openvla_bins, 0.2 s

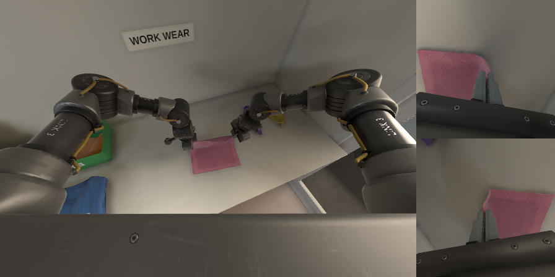R 147 -13 774, -14 31 94, 39 89 -23, 3. L -99 27 749, 0 31 95, -12 -94 31, 3. Base. Head 0 56. Camera 747, 0 -56 -83

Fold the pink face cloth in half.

133 143 121 140 116 122 0 131 144 121 141 131 130 1 128 128 128 128 128
